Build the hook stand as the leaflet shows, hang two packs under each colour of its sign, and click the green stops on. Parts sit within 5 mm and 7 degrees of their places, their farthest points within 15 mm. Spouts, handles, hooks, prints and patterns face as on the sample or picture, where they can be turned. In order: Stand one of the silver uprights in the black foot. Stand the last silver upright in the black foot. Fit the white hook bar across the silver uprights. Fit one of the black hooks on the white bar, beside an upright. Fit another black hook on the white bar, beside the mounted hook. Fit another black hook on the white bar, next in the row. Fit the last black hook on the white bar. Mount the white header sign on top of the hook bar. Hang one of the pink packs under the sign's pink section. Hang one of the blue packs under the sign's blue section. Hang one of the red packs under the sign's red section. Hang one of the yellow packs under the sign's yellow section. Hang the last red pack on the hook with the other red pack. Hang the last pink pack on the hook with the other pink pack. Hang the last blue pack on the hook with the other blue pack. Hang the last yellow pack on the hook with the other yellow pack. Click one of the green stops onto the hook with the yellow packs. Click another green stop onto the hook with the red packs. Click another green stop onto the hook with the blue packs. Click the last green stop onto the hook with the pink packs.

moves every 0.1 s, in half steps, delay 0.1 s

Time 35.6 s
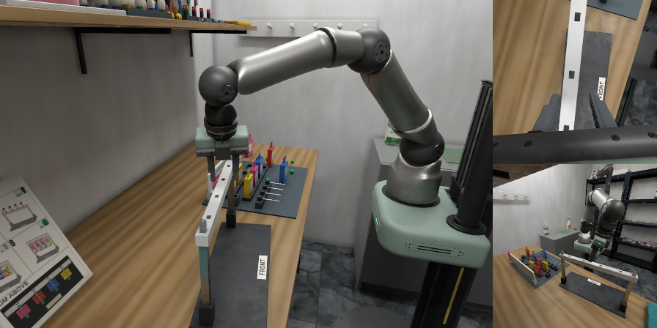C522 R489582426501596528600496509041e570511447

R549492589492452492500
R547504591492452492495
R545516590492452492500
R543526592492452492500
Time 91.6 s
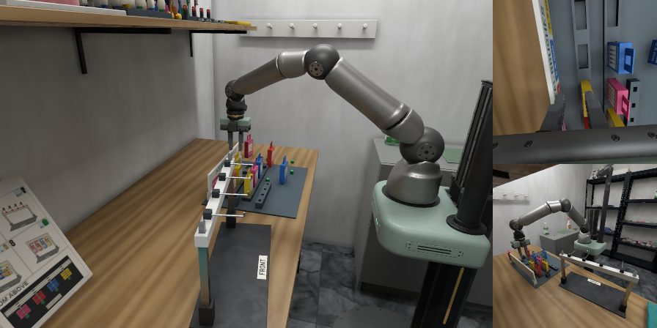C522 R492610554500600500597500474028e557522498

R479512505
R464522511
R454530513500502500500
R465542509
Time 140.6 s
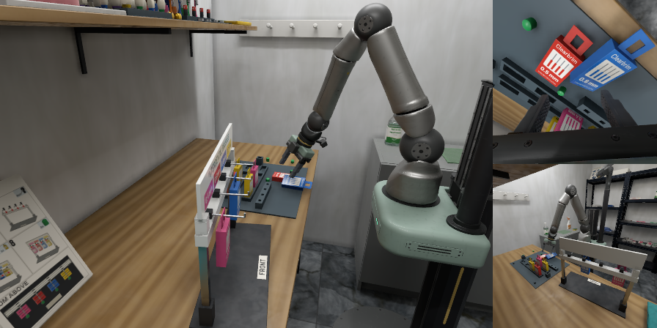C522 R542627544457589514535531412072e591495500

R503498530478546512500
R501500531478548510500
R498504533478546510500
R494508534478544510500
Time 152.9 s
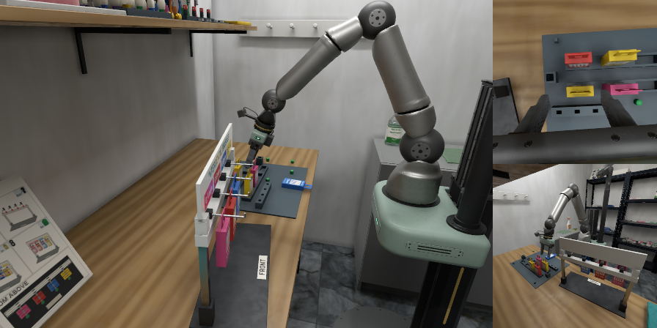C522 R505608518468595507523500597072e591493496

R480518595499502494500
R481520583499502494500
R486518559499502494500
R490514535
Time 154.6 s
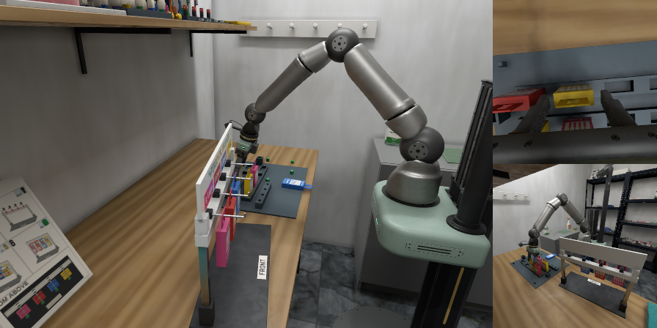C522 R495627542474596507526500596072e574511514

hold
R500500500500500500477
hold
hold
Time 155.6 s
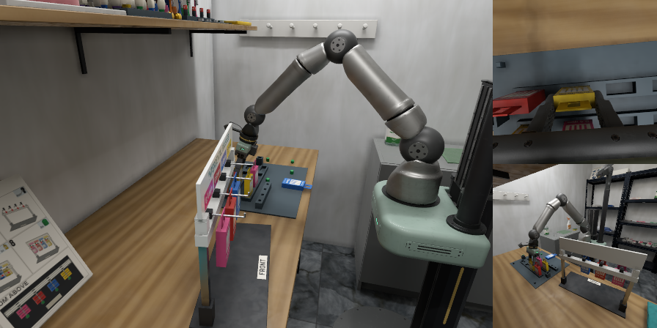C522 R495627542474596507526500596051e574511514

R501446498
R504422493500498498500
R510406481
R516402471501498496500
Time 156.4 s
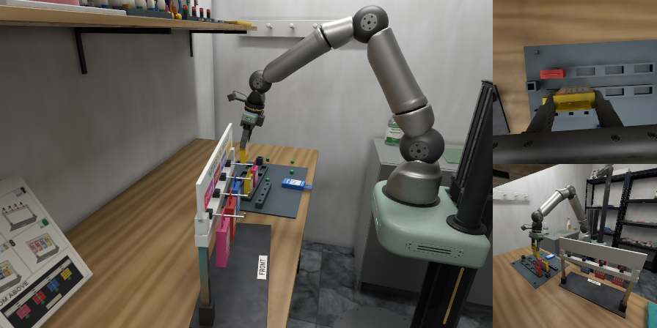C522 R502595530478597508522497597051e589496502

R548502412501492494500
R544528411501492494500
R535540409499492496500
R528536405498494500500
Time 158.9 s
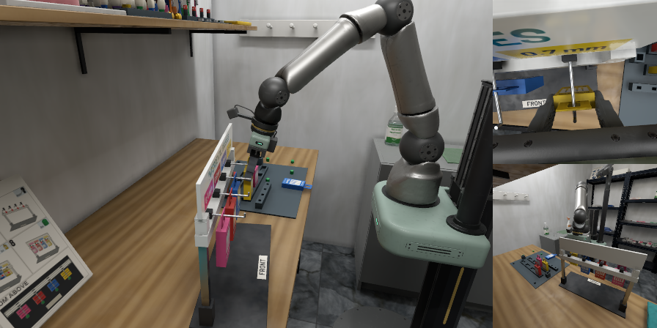C522 R503593455474597503510499599051e592491477

R474510502500500500513
R486506503
hold
hold
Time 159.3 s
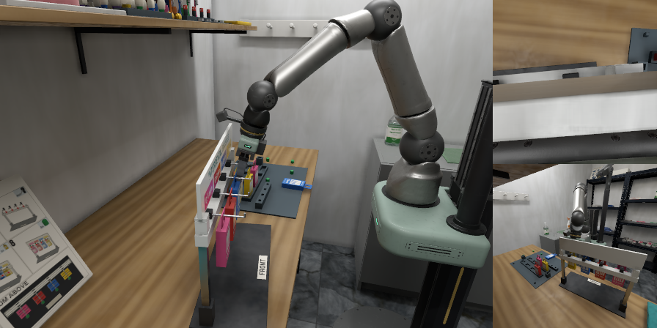C522 R497595455474597503510499600064e587494478

hold
R504490499
R508474498
R512450499
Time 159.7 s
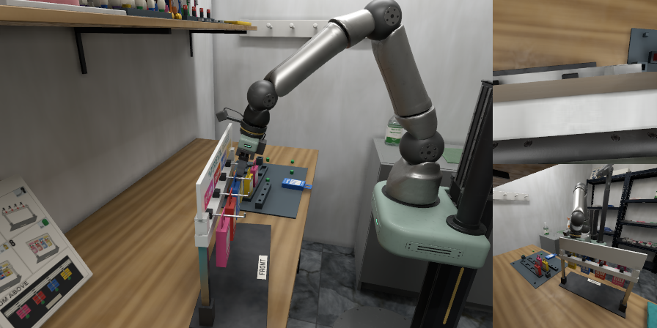C522 R497594455474597503510499599064e587493478

R517434504
R520430514
R518438524500502500500
R513458546
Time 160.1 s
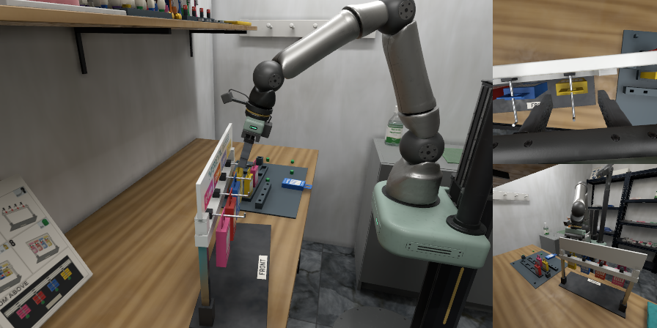C522 R501581456474596503510499599064e596489478

R510478566500502498500
R502504584498504499500
R498524593498504500508
R495536596
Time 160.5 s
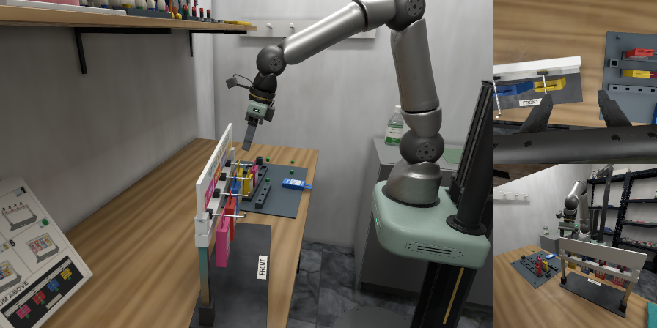C522 R503576470474597503512500599064e601487480

R492544595500502498500
R491550591500504498500
R489550589500504500500
R490552587500504500500
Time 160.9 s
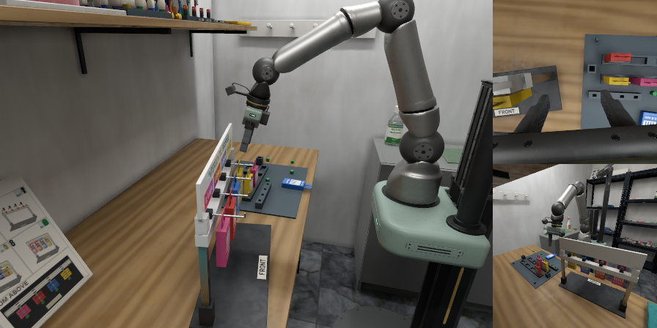C522 R501584488475597503514501599072e597489487

R489556587500506500500
R484560584500510502500
R480564577502512501500
R478568561502512501500
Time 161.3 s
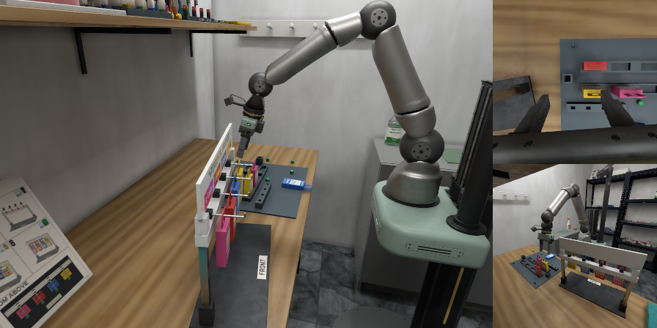C522 R498598510475597504519501598072e589494495

R480566544502510501500
R485550524
R492532510
R497514503
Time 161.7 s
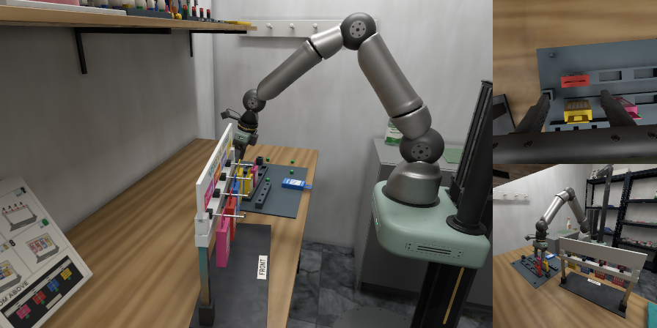C522 R494611520475597507526500597072e580501500

hold
hold
hold
R498508500
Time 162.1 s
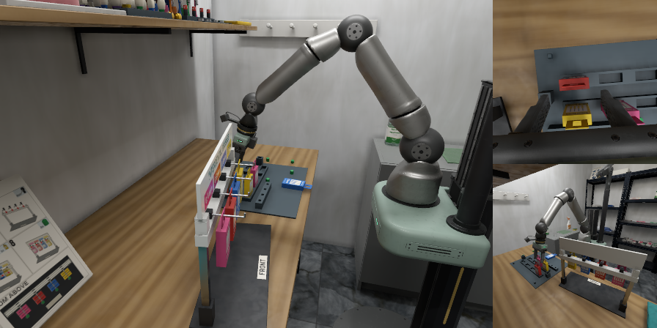C522 R493613521475596507526500597072e579502501

R496518501
R490532502500502500500
R486542503
R486548503
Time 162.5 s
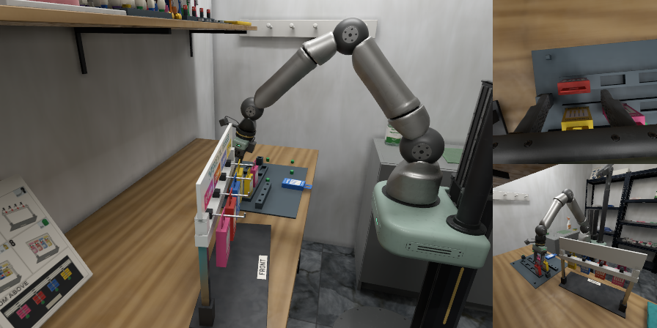C522 R492617521475596507526500596072e576504501

R488544503
R492534502
R494522501
R496510501
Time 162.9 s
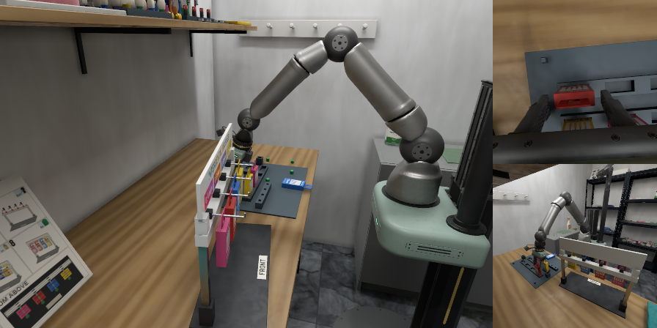C522 R490627521475596507527500596072e570509503

hold
hold
R502500500500500502477
hold
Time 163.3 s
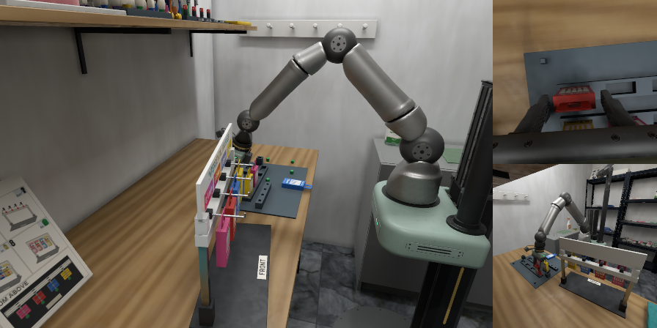C522 R489628521474596507527500596072e569510503

R500500500500500500500
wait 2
R500500500500500500496
R500498500
R500486500
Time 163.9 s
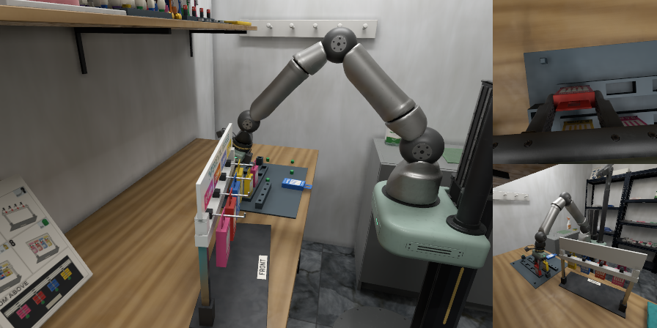C522 R489628521474596507527500596051e569510503

R500470498e516486504
R502444491
R503422481
R507414455500498502500
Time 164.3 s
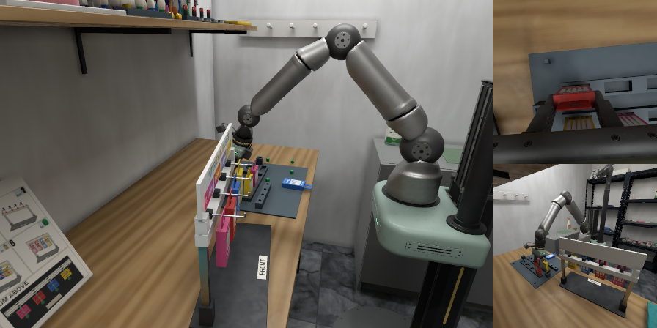C522 R489621521474596508527500596051e573507503

R511422436
R519438419499498502500
R525454407499496502500
R535470401499494502500
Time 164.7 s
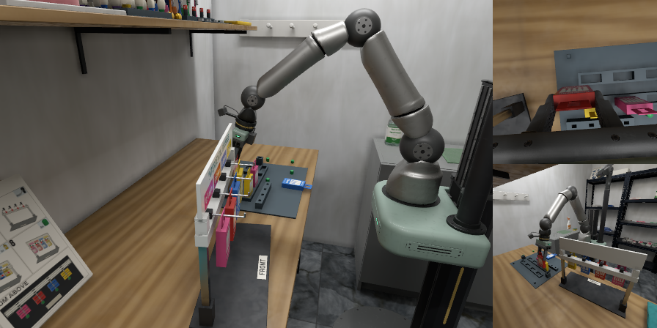C522 R492604508472596507526500597051e583497494

R546484402500494502500
R558496410500494502500
R565504414500492502500
R563506412500492500500
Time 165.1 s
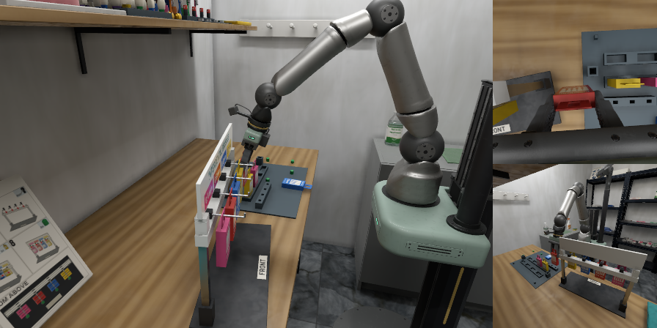C522 R500600489470595506522501598051e593491484

R555504406500492498500
R539500400500492498500
R522492396500494498500
R509488393500496498500
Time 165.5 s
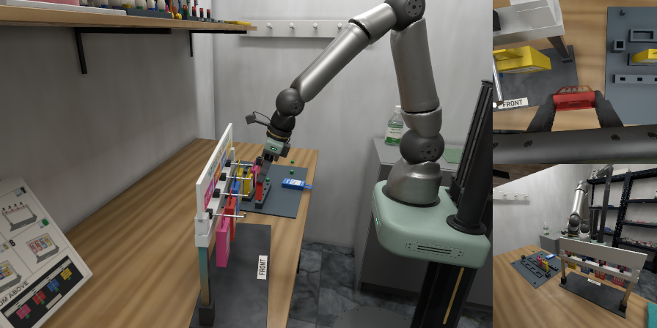C522 R514601466470595504515500599051e600487477

R500484391500496498500
R494482390500496498500
R490482391500498498500
R486480394500498498500
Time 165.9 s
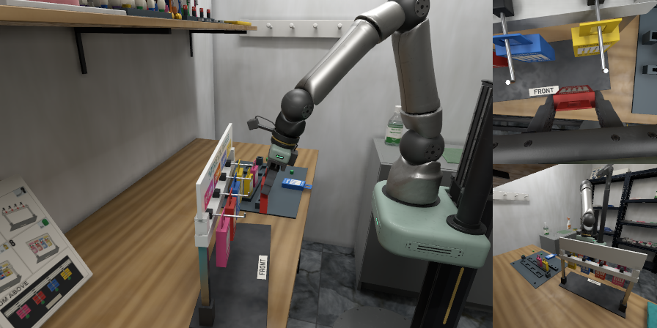C522 R515598445471596504513500599051e599488470

R482480395500498498500
R480482402500498498500
R478484413500496498500
R481488439
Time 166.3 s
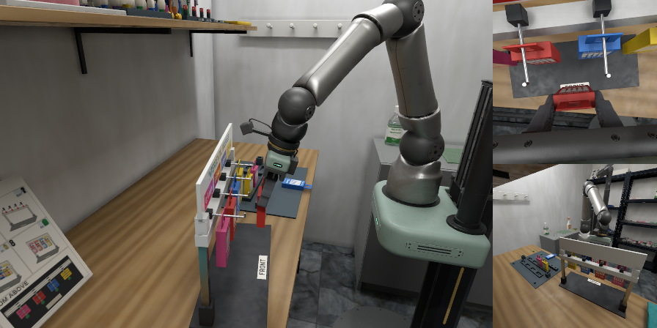C522 R512593419473596503511500599051e592492463

R485494465
R492498485500500500500
R497500495
hold
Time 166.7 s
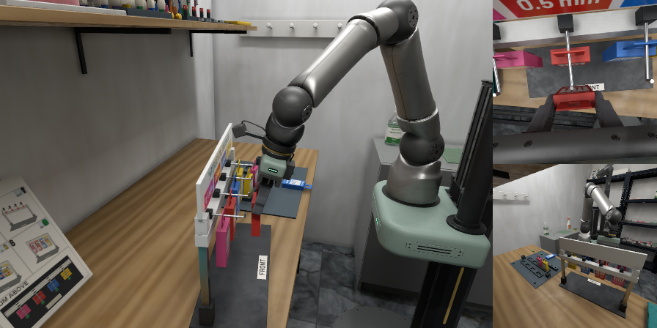C522 R509591410473596503510500600051e588495459

hold
R490506502
R480512503
R468514504
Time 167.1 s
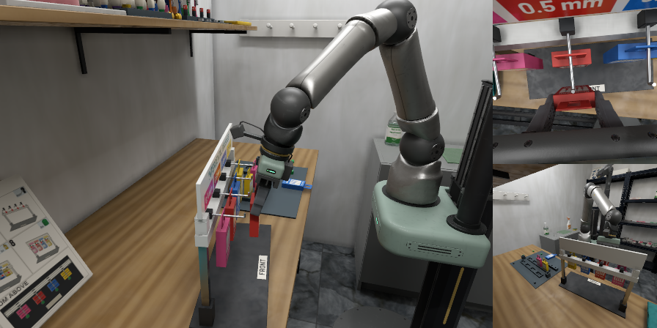C522 R507592410473596503510500600051e587495458

R460508506
R464510505
R474512502498500500513
R488510501
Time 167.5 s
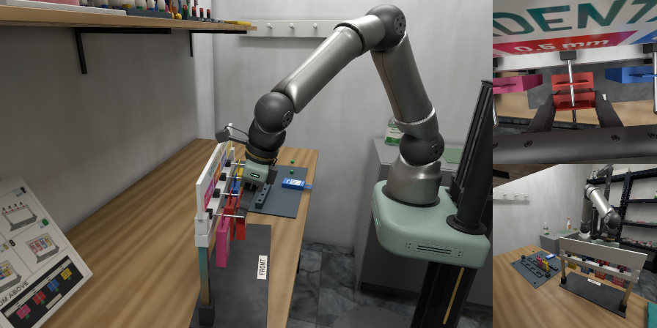C522 R500595411474596503510500600051e581499458

R496504501500500500500
R502500500
R502498500
R504486499
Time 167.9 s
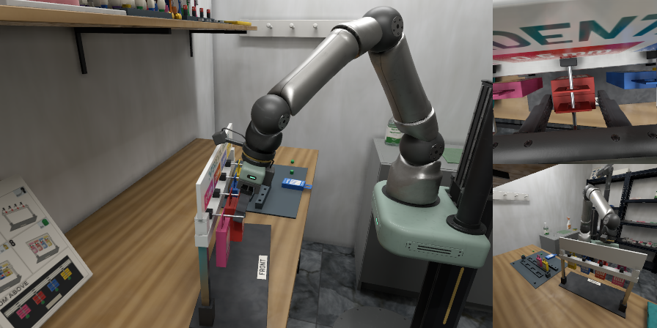C522 R499596411474596502510500600064e580500457

R508472500
R515448502
R520428505
R523418517
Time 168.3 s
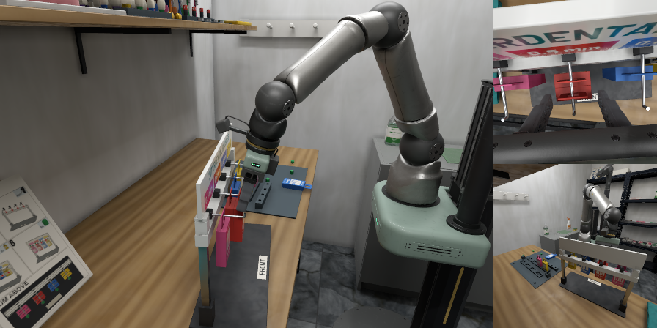C522 R501587411474596502510500600064e583497459

R523418534
R519434559500502498500
R516456581499502496500
R507480597
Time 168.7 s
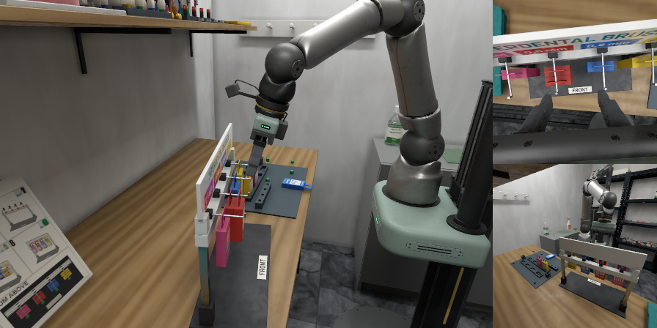C522 R505573419474596502510500599064e593491464

R503498606500500498508
R500512607497500497500
R495520606
R493526605500502498500
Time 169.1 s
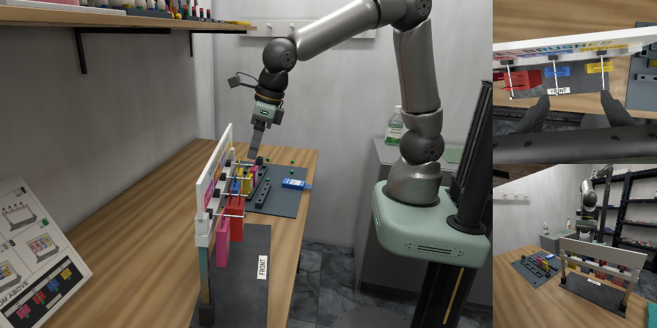C522 R506571441476597501510502599072e601487472

R493528605500504498500
R497530606500506498500
R503532604500506498500
R510536600502506500500
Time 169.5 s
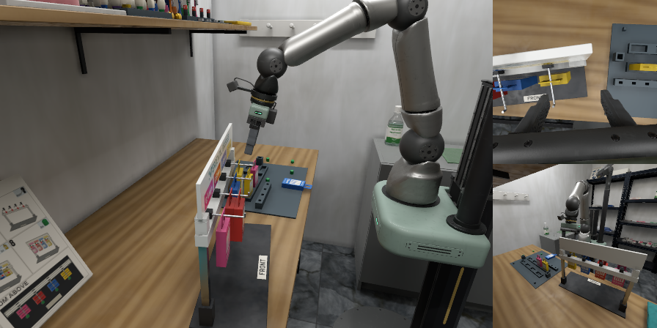C522 R505577464477597501513502599072e601487477

R514542599502506501500
R516546599502506501500
R518546597502506501500
R517546595502506501500
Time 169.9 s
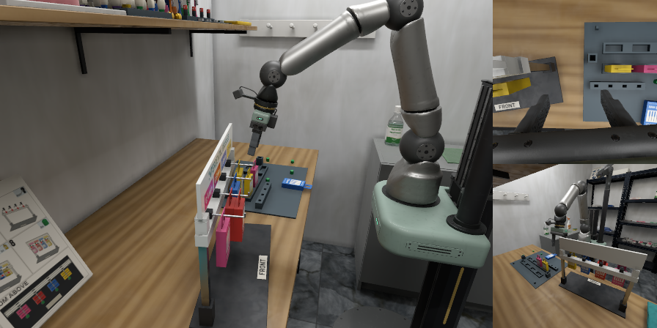C522 R507586486477597503517501598072e601487482

R518548597500504502500e488508536
R516550597500504502500e485512541
R516550597502506501500e481514542
R513550594502504501500e479516542
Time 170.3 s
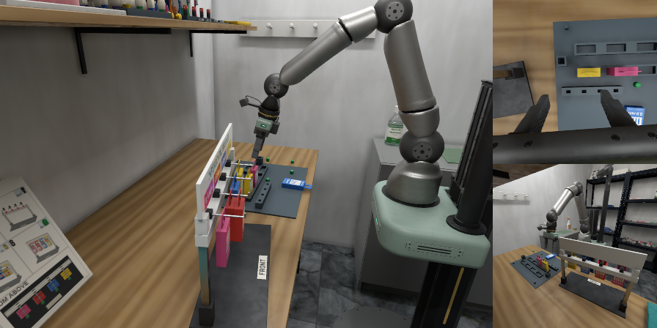C522 R511597508476597504521501598072e598489489

R513550594500504502500e478518545
R511548588501504504500
R510544576502504501500
R507534554
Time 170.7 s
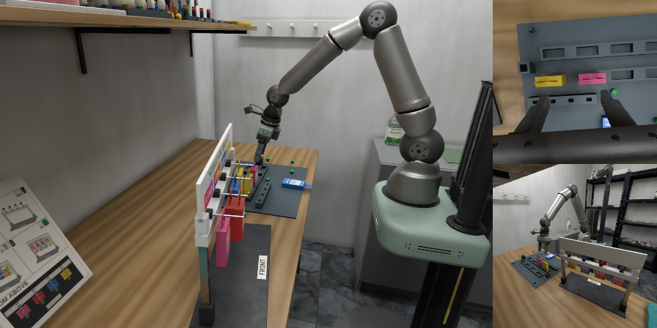C522 R514609530474596506524500597072e593493499

R504524532500502502500
R501512514500502502500
hold
hold
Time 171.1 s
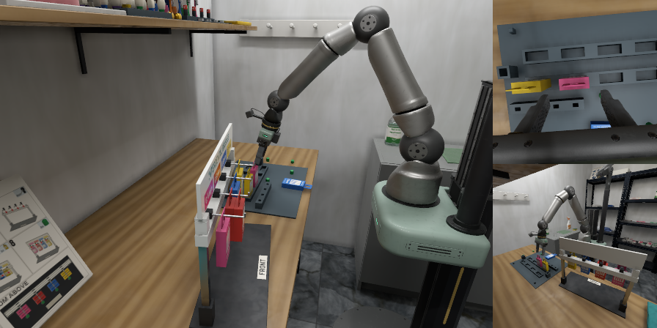C522 R515614536474596507526500597072e591496504

hold
R498506500
R494516501
R490532502
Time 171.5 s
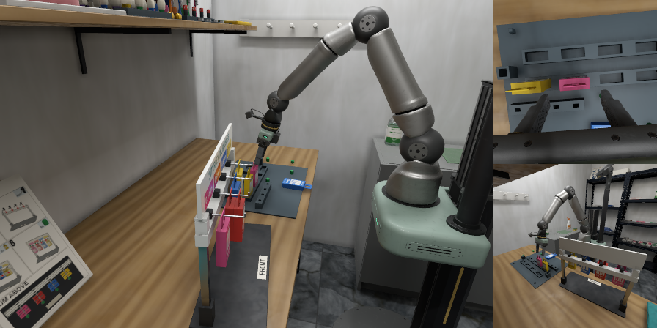C522 R515614536474596507526500597072e590496504

R488542503
R486546503
R486546503
R490536502
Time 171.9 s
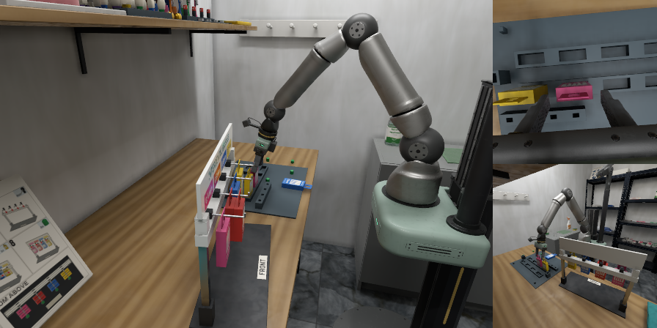C522 R512624537474596507526500597072e585501507

R494522501
hold
R500502500
R500500500500500500477
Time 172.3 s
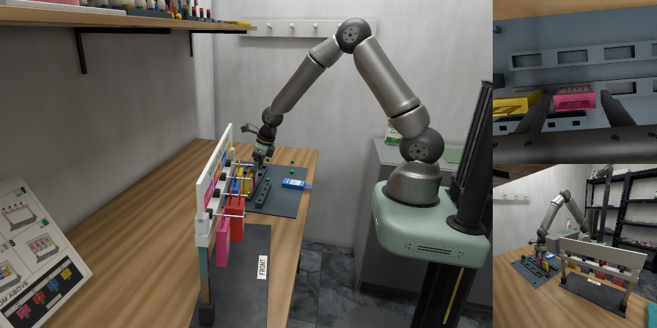C522 R511628537474596507526500597072e581504509

hold
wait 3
R500500500500500500496
hold
R500490500
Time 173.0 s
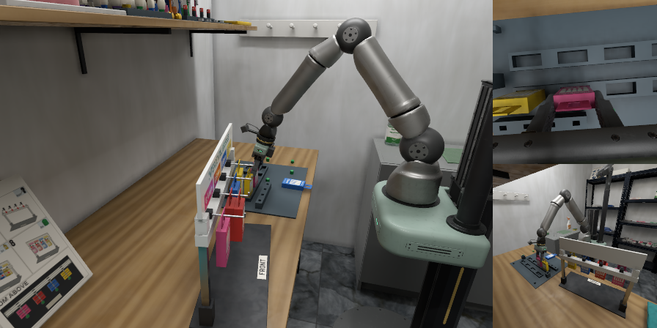C522 R511628537474596507526500597051e581504509

R502480500
R506464499
R512450497
R529440493
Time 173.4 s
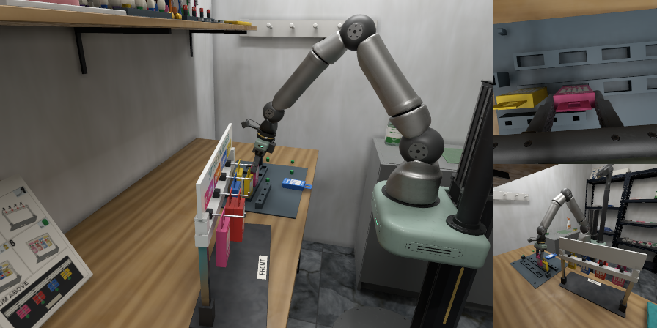C522 R511622537474596507526500597051e583501508

R546438487
R552444485
R548456486
R534470489
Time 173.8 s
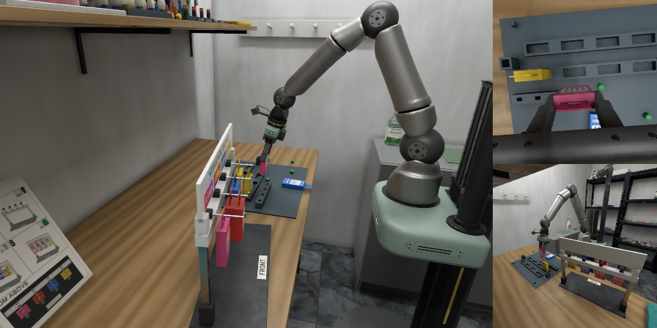C522 R521609535474596507526500597051e595493502

R521482495
R508492498
hold
R500500500
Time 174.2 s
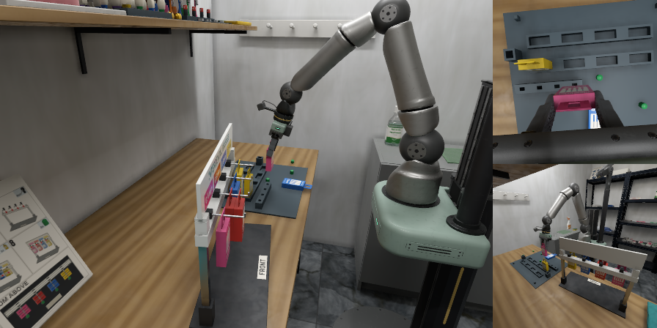C522 R525606533474596507526500597051e601490499

hold
R500500500 B500501500
B500509500
B500524500
B500540500
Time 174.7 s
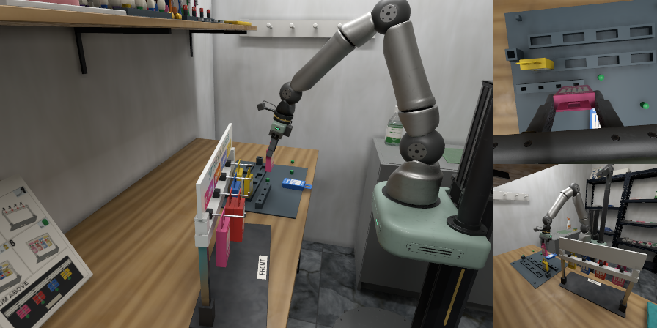C522 R525606531474596507526500597051e601490497

B500549500
B500550499
B500545499
B500533500
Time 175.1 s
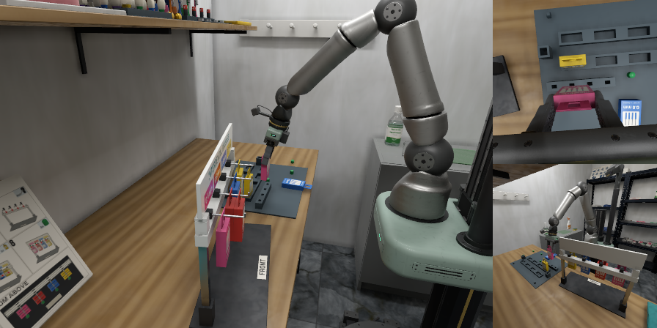C522 R519606511474596507526500597051e596490479

B500516500
hold
hold
hold
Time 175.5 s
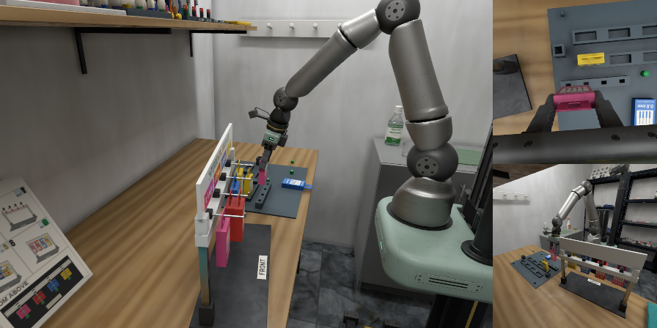C522 R517606505474596507526500597051e593490470

hold
hold
R499500488
R497498470500498500500
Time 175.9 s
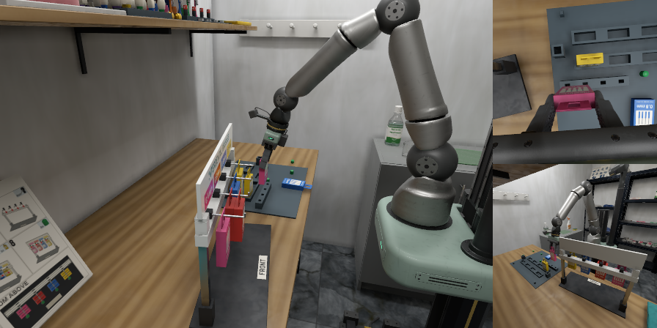C522 R517606505474596507526500597051e594490470

R496500443502496501500
R497506420502496501500
R499514403502494501500
R501522397502492501500
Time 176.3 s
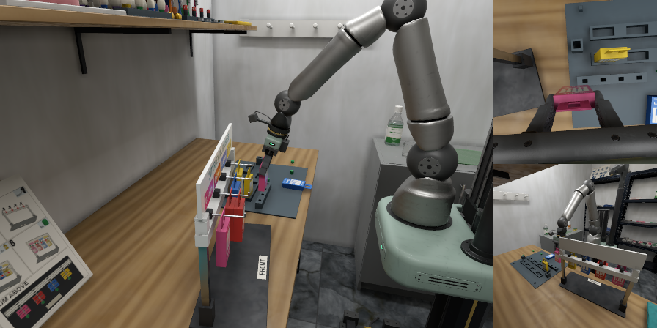C522 R517607491473596508524499597051e594489465

R505528394500492502500
R507528395500494500500
R507522393500496500500
R504512392500496500500
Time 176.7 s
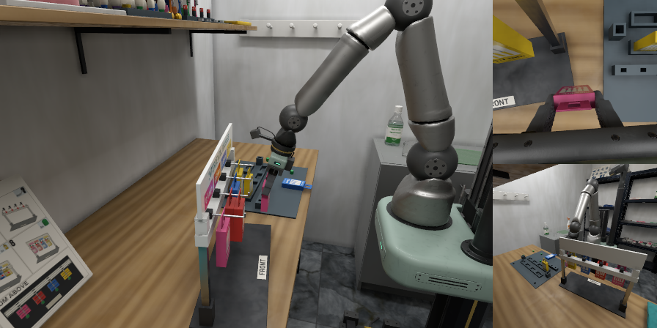C522 R518612468472596507519498598051e593488457

R500500393500496500500
R494490392498496499500
R492480393
R489474396498498500500
